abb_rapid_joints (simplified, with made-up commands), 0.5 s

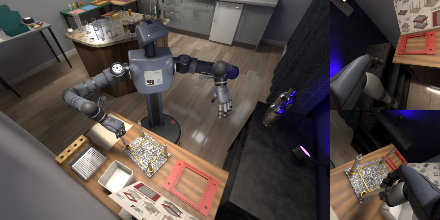R joints 66 70 -51 114 104 -75 -25, 456 -251 223, 0 -1 -100, 40 92 -1, 11, tips 14 32 124, 21 57 126, 4 58 125, -13 51 122, -28 53 110. L joints 76 67 -42 121 74 -98 45, 479 306 315, 0 0 -100, -100 0 0, 96, tips 15 12 123, 21 -106 124, 4 -106 125, -12 -107 122, -28 -104 102. Torso joints 640. Base. Camera 972 -70 950, -65 11 -75, 19 98 -2
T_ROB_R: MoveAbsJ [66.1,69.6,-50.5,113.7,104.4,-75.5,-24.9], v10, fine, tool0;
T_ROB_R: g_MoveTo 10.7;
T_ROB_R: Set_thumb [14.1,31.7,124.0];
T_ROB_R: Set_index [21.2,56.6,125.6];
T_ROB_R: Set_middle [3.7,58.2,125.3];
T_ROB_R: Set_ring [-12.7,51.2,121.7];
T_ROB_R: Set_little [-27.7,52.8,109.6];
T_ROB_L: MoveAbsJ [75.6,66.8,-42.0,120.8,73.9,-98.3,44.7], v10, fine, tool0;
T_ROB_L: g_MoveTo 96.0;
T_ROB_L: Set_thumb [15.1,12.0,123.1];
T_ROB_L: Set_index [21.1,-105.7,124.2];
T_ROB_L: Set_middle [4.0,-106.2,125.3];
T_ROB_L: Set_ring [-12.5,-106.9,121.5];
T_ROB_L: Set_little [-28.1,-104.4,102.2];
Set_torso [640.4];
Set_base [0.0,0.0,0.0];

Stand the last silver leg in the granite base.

T_ROB_R: MoveAbsJ [63.5,68.2,-51.2,113.9,102.1,-73.0,-25.5], v50, fine, tool0;
T_ROB_R: g_MoveTo 0.0;
T_ROB_R: Set_thumb [14.9,39.9,121.6];
T_ROB_R: Set_index [20.2,50.4,123.3];
T_ROB_R: Set_middle [3.9,55.6,124.3];
T_ROB_R: Set_ring [-12.7,51.1,121.7];
T_ROB_R: Set_little [-27.6,52.8,109.6];
T_ROB_L: MoveAbsJ [75.5,66.9,-41.9,120.8,74.0,-98.1,44.7], v10, fine, tool0;
